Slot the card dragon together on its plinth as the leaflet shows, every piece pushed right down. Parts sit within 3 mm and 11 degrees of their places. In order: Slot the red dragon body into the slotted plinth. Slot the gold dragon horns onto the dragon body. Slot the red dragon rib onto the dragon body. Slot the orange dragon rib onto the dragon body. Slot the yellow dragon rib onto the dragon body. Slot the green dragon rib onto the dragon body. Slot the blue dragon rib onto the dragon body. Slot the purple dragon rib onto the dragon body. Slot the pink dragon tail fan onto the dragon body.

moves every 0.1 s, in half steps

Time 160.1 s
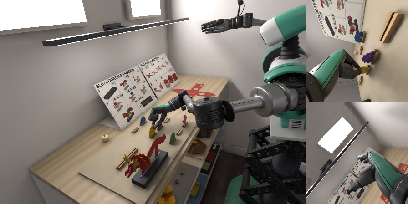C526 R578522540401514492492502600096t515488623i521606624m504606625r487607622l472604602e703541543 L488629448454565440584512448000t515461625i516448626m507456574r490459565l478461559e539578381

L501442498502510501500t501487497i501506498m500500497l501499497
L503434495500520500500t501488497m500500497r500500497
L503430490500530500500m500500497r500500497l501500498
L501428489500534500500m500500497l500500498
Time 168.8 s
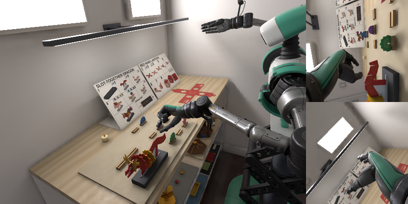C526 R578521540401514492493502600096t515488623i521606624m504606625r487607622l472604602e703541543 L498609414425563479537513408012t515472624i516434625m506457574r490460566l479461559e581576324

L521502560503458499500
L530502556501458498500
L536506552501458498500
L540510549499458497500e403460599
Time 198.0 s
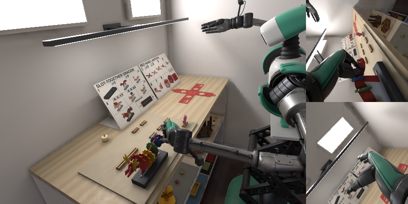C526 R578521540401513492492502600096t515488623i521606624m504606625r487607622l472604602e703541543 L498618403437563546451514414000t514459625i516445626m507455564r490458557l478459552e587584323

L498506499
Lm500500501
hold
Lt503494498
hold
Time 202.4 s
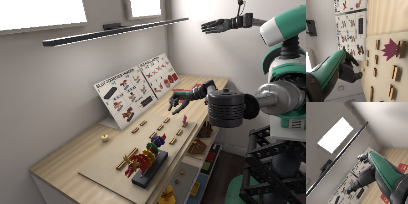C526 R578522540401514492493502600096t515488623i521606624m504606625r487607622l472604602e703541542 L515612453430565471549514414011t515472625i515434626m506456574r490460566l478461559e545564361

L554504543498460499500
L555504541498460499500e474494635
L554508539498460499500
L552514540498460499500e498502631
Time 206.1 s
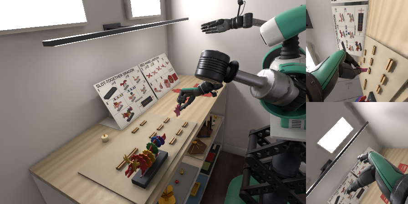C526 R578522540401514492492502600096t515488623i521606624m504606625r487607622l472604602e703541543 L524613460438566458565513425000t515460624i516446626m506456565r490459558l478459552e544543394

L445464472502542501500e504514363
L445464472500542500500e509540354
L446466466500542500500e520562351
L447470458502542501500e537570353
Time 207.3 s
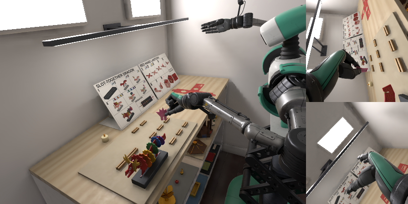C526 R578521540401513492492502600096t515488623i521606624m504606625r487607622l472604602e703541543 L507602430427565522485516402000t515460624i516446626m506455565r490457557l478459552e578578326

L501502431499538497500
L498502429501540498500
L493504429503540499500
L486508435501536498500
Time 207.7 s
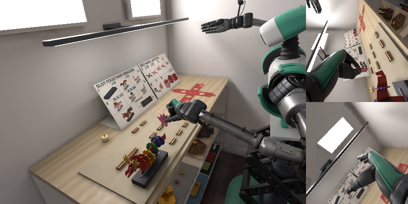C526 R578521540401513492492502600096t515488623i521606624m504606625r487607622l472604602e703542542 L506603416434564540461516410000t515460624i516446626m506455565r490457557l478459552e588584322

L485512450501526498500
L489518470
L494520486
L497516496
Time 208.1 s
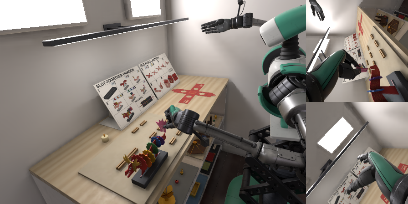C526 R578521540401513492492502600096t515488623i521606624m504606625r487607622l472604602e703542542 L504606411438564545454517413000t515460624i516446626m506455565r490457557l478459552e588585323

hold
hold
L500500500
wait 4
L502500501
hold
hold
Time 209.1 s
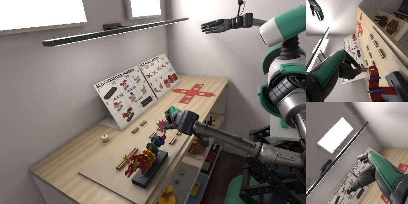C526 R578521540401514492492502600096t515488623i521606624m504606625r487607622l472604602e703542542 L504607411438564545454517413000t515460624i516446626m506455565r490457557l478459552e588585323

L500500500500502500500
L498504499503506499500
L497510496504508500500e493510505
L497516496504506500500
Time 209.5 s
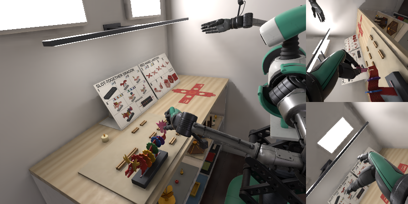C526 R578521540401513492493502600096t515488623i521606624m504606625r487607622l472604602e703541542 L504608411440564548451518415000t515460624i516446626m506455565r490457557l478459552e587585323

L499520497
L500524500t502492497
L500520500
L500518500
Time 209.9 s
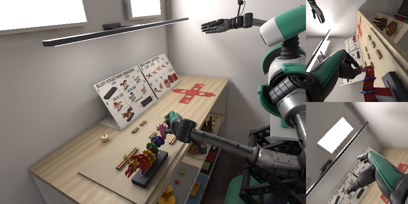C526 R578521540401514492492502600096t515488623i521606624m504606625r487607622l472604602e703541542 L503612411440563549450519416000t515460624i516446626m506455565r490457557l478459552e587586323

L500518500
L500518500
L500518500
L503520499
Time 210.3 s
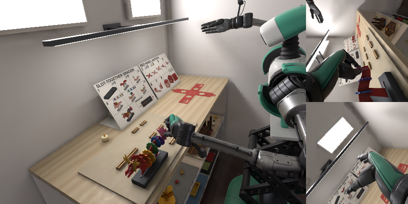C526 R578521540401514492492502600096t515488623i521606624m504606625r487607622l472604602e703541542 L503616411440563549450519415000t515460624i516447626m506455565r490457557l478459552e588587323

L501518498
L500514500
L500510500
L500506500
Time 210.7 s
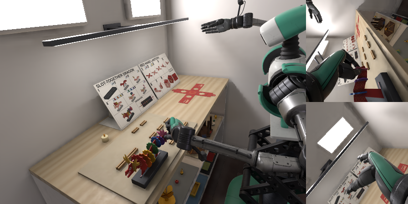C526 R578521540401514492492502600096t515488623i521606624m504606625r487607622l472604602e703541542 L503619411440563549450519415000t515460624i516447626m506455565r490457557l478459552e588587323

hold
hold
Lt501494499i501506498
L500498500t500498499i500502499
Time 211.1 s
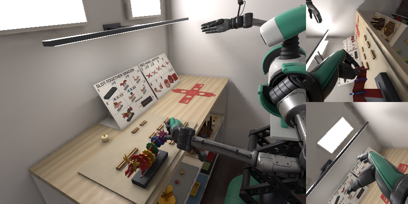C526 R578521540401513492492502600096t515488623i521606624m504606625r487607622l472604602e703541542 L503619410440563549450519415000t515460625i516447626m506455565r490457557l478459552e588587323

Lt500501500i500499500
Li500499500
Lt500502500i500498500
Lt500502500i499498500
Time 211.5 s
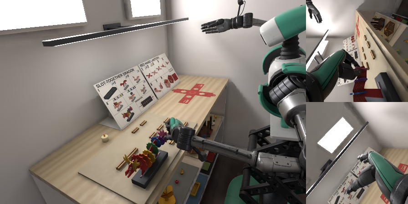C526 R578521540401514492492502600096t515488623i521606624m504606625r487607622l472604602e703541542 L503619410440563549450519415000t515462624i516445626m506455565r490457557l478459552e588587323

L503496499t500506500i499494500m500500501r500501501l500500501
L505492498t500504500m500502504r500502504
L511484496m500501504r500501504l501501505
L514478494m500503505r500501503
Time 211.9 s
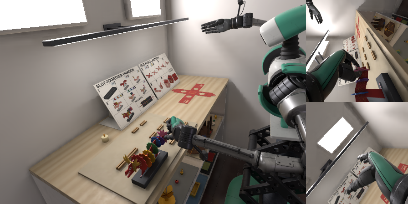C526 R578521540401514492492502600096t515488623i521606624m504606625r487607622l472604602e703541542 L505617410440563549450519415003t514466624i515439626m506456569r490459561l479460555e589587323

L519470489m500501504r500500502l500500503
L522464487m500501503r500500502l500500502
L522464487t500501500m500500502r500500502l500500502
L518470491m500499502r500500502l501501502
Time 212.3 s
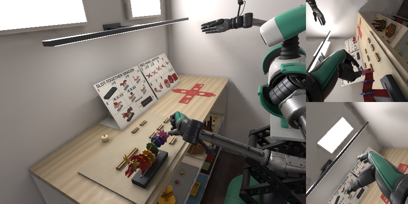C526 R578521540401513492492502600096t515488623i521606624m504606625r487607622l472604602e703541542 L509611408440563549450519415003t515467624i515439626m507458572r490459563l478460558e593588322

L510482494r500500502l500500501
Lr500500502l500500501
hold
Lr500501501
hold
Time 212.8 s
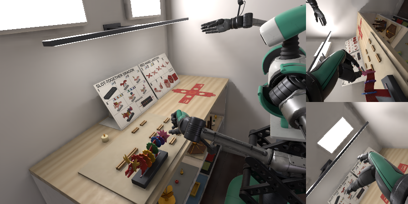C526 R578521540401514492492502600096t515488623i521606624m504606625r487607622l472604602e703541542 L510609407440563549450519415004t515467624i515439626m507457574r490460566l478461560e595589322

L506490496t501505500i500495500m500500501
L514476489t501510500i500490500
L522460482t500515500i499485500
L529448479t500517500i500483500e525516499
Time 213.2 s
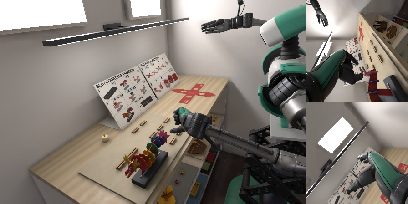C526 R578521540401513492492502600096t515488623i521606624m504606625r487607622l472604602e703541542 L513603405440563549450519415022t515479625i515427626m507457575r490460566l478461560e597589321

L533442479t500514500i500486500e525514499
L532444481
L529454483
L521462486
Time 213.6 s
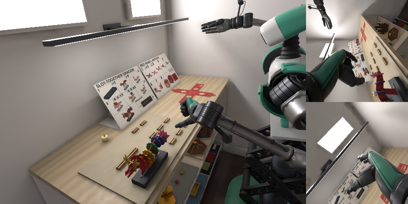C526 R578521540401513492492502600096t515488623i521606624m504606625r487607622l472604602e703541543 L519593401440563549450519415039t515490625i515416626m507457575r490460566l478461560e602591321

L513474491
L507486495
hold
L500498500
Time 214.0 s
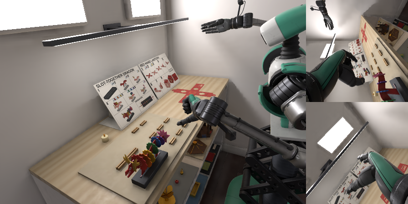C526 R578521540401513492492502600096t515488623i521606624m504606625r487607622l472604602e703541543 L521591400440563549450519416039t515490625i515416626m507457575r490460566l478461560e603592321

hold
hold
hold
hold
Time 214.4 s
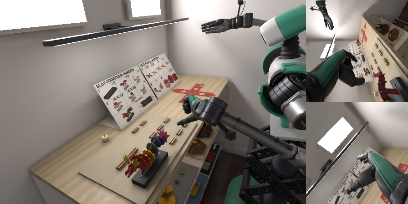C526 R578521540401513492492502600096t515488623i521606624m504606625r487607622l472604602e703541543 L521591400440563550450519416039t515490625i515416626m507457575r490460566l478461560e603592321

hold
hold
hold
hold
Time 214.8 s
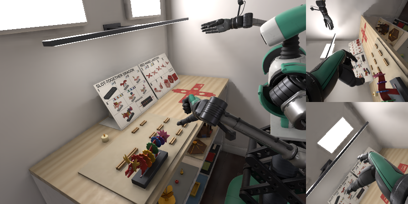C526 R578521540401513492492502600096t515488623i521606624m504606625r487607622l472604602e703541543 L521591400440563550450519416039t515490625i515416626m507457575r490460566l478461560e603592321

done
